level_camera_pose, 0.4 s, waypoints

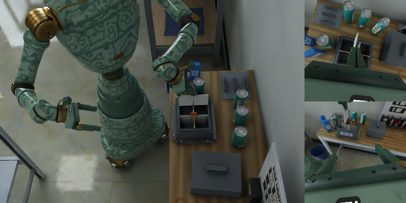R -337 1125 711, 86 50 11, 27 -26 -93, 110. L 59 1174 847, 56 83 -1, -2 0 -100, 2. Base. Camera 1397, -8 82 57, 100 10 0
R416781428586550511527474407110 L515793462556583499498500400002 B500500500

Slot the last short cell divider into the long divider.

L515807462556583499498500400000
